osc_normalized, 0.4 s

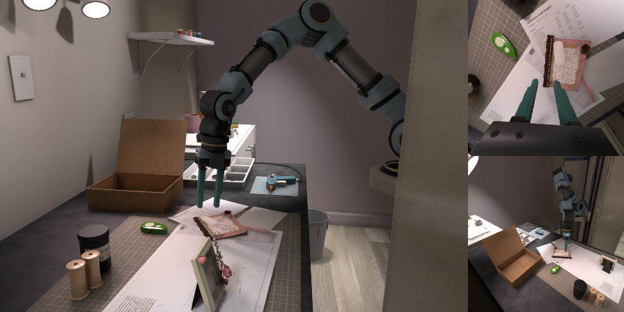R 702 -235 847, 13 1 -99, -99 0 -13, 33. Camera 949 588 1192, -35 -90 -25, -93 36 0

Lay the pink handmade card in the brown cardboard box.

[0.023, 0.015, -0.096, -0.010, 0.122, 0.014, 0.19]
